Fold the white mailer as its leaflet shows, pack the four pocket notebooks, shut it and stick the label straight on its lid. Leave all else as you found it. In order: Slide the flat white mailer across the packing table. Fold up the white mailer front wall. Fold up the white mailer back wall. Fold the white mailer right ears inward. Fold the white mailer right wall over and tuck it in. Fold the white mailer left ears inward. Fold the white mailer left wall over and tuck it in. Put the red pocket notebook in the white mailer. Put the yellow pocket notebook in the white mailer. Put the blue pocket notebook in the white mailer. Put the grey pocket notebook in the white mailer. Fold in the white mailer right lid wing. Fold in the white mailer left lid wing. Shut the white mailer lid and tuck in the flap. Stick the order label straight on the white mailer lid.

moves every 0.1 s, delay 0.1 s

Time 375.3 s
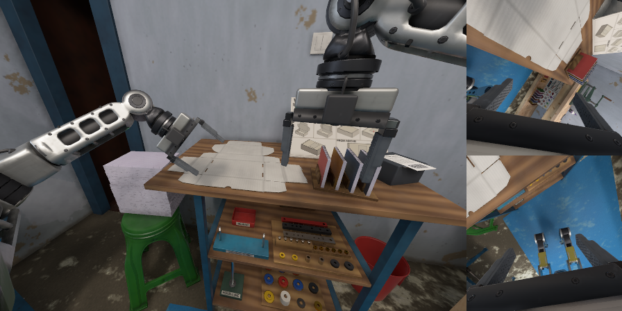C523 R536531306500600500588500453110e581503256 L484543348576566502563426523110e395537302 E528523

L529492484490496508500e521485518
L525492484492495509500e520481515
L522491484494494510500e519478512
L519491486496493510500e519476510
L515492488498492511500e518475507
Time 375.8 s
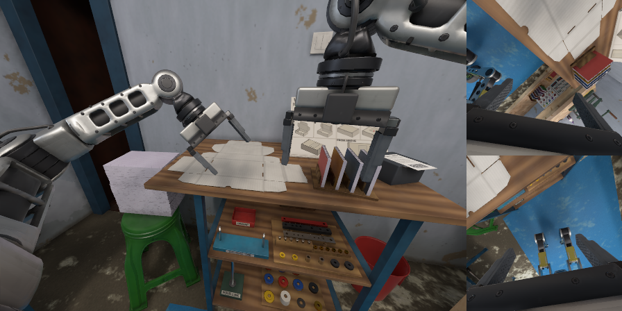C523 R536530306500600500588500453110e581502256 L500538338563578496572444542110e408524312 E528523

L512493489499491511500e516474504
L509493490499490511500e515475502
L505493493500488511500e514474499
L499493495501486512500e513475497
L494494497500484512500e511478497
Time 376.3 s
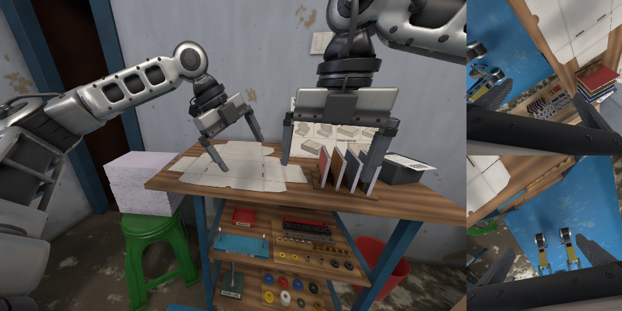C523 R536530306500600500588500453110e581503256 L505534333547588504573459555110e415513313 E528523

L491495499500483511500
L489496500500483510500
L488496500500485509500
L489496500501487508500
L490496501501488507500
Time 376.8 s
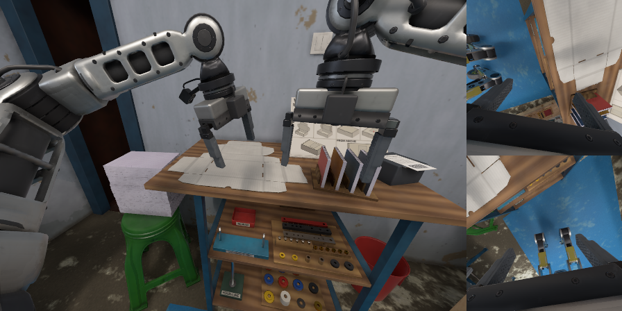C523 R536531306500600500588500453110e581503256 L500532333525596515559473576110e420504311 E528523

L492496500501490506500
L494497500501492504500
L495498500501494503500
hold
hold
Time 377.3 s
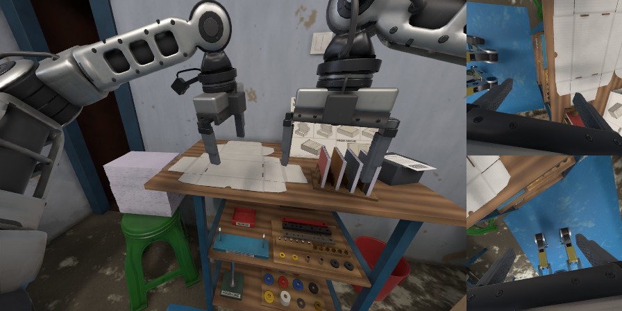C523 R536530306500600500588500453110e581503256 L496530333512597521547476585110e422501310 E528523

L500500500500500500500
B500500503
B500500509
B500500517
B500500525
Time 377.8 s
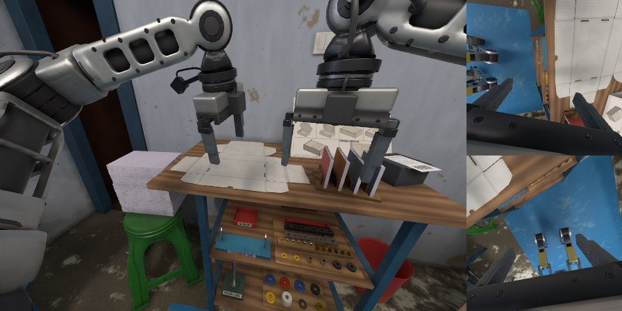C523 R536530306500600500588500453110e581503256 L495530333511597521547476585110e423500311 E528523

L499500500 B500500533
R499500500 B500500540
B500500546
B500500552
L499500500 B500500558
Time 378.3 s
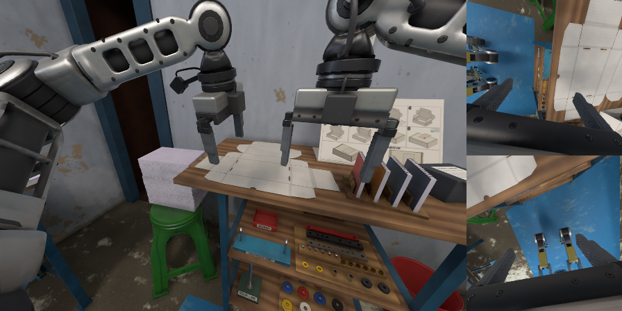C523 R536531306500600500588500453110e582503255 L495530333512597521547476585110e424501312 E528523

B500500563
L499500500500499500500 B500500568
B500500572
R499500501 B500500576
B500500578
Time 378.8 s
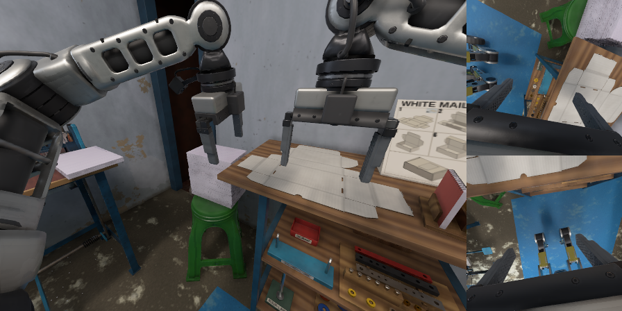C523 R536530306500600500588500453110e582503254 L495530333511597521546476586110e424501312 E528523

B500500580
B500500582
B500500582
B500500581
B500500580
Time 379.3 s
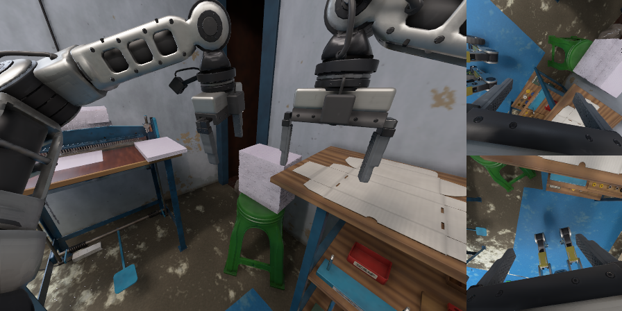C523 R535531306500600500588500453110e582503254 L495530333512597521546476586110e425501312 E528523

B500500579
B500500577
B500500573
B500500569
B500500565
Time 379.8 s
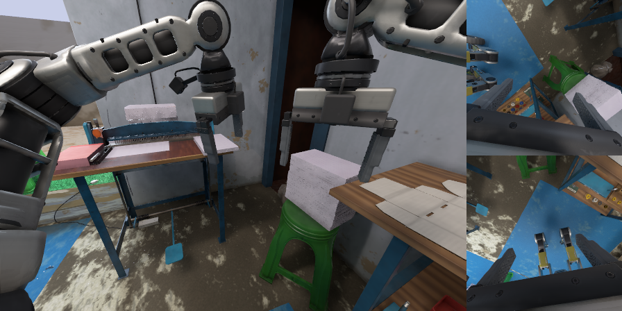C523 R535531306500600500588500453110e582503254 L495530333512597521546476586110e424501312 E528523

B500500560
R501500499 B500500554
L501500500 B500500547
B500500541
B500500534
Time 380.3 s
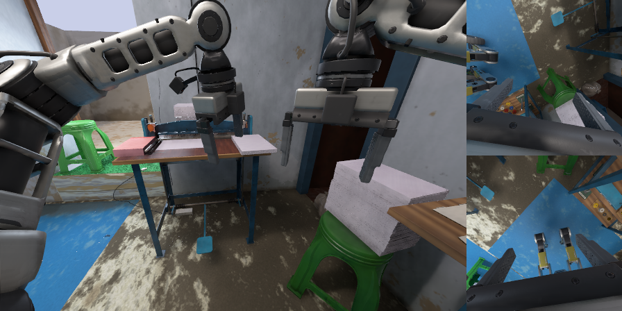C523 R536530306500600500588500453110e581503256 L495530333512597521546476586110e422501310 E528523

B500500527
L501500500 B500500520
B500500512
R501500500 L501500500500501500500 B501500504
B508500500
